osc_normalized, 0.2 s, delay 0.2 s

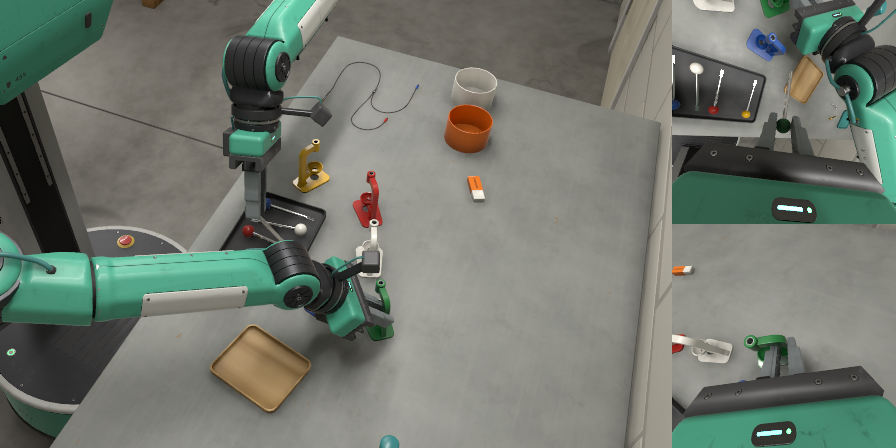R 781 -45 56, 50 51 -70, 71 -70 0, 11. L 564 -60 188, 22 -39 -90, 27 -86 44, 21. Camera 973 -624 941, -29 59 -75, 87 49 5

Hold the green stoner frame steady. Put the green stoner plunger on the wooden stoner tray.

[0.000, 0.000, 0.000, 0.000, 0.000, 0.000, 1.00, -0.035, -0.100, -0.093, 0.080, -0.147, -0.152, 1.00]
